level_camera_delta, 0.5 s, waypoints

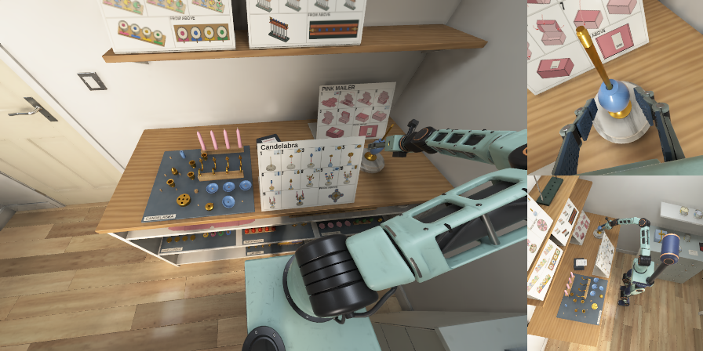R 557 589 616, 9 74 66, 99 -1 -12, 70. Base. Head -7 53. Camera 713, 0 80 60, 100 0 0

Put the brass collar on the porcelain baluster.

R460366427494473500486 B500500500
